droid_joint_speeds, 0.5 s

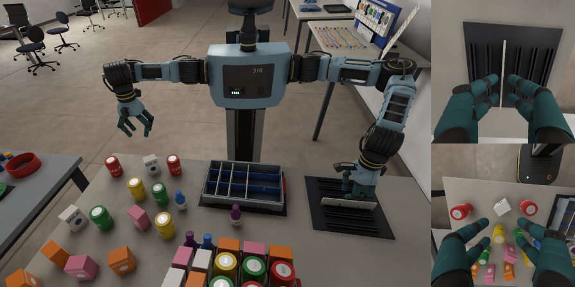R joints 110 97 -87 124 101 -110 -61, 331 -398 231, 0 0 -100, 0 100 0, 45, tips 19 -30 131, 19 31 131, -19 31 131, -19 -31 131. L joints 104 66 -112 99 -85 79 -150, 475 336 93, 0 -1 -100, -100 3 0, 14, tips 18 15 131, 19 -16 131, -19 -15 131, -19 15 131. Torso joints 676. Base. Camera 937 -33 703, -75 -11 -66, -9 99 -6

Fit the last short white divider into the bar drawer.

[0.01, -0.01, 0.01, -0.01, 0.02, -0.02, 0.01, 0.60, 0.000, 0.000, 0.000, 0.000, 0.000, 0.000, 0.000, 0.000, 0.000, 0.000, 0.000, 0.000, 0.06, 0.00, -0.07, -0.02, 0.03, -0.02, -0.05, 0.88, 0.000, 0.000, 0.000, 0.000, 0.000, 0.000, 0.000, 0.000, 0.000, 0.000, 0.000, 0.000, -0.008, 0.000, 0.000, 0.000]
